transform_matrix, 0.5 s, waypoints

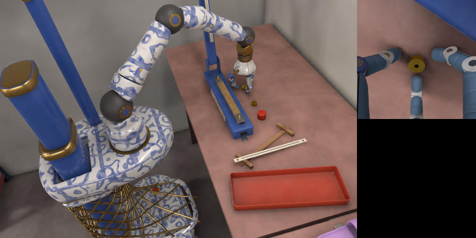R 601 129 796, 0 0 -100, 9 100 0, 49, tips 0 -33 146, 28 16 146, -28 16 147. Camera 130 -788 1662, 11 70 -71, 94 -30 -15
matrix: -0.996 0.090 -0.002 0.601 0.090 0.996 0.002 0.129 0.002 0.002 -1.000 0.796; gripper: 0.049; thumb: 0.000 -0.033 0.146; index: 0.028 0.016 0.146; middle: -0.028 0.016 0.147

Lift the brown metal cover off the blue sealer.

matrix: -0.812 0.584 -0.001 0.591 0.584 0.812 0.001 0.120 0.002 0.000 -1.000 0.887; gripper: 0.053; thumb: 0.000 -0.034 0.147; index: 0.030 0.017 0.147; middle: -0.030 0.017 0.147
